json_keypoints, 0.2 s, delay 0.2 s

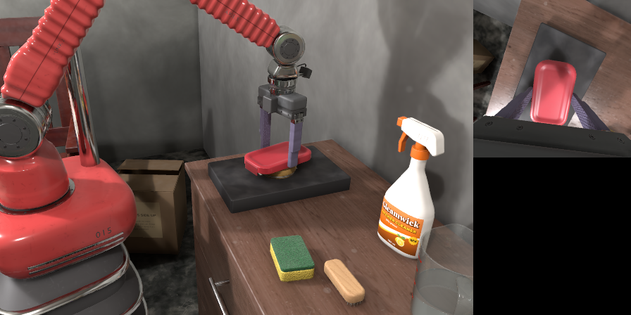R 265 535 883, 0 -1 -100, 100 -2 0, 97. Camera 983 -116 1373, -72 52 -46, 59 81 0
{"arm": {"points": [265.3, 536.0, 1003.1, 206.4, 536.6, 883.2, 323.8, 533.8, 883.0]}}

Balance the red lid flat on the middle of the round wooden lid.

{"arm": {"points": [265.7, 536.1, 994.6, 194.0, 536.9, 874.8, 336.4, 533.5, 874.3]}}
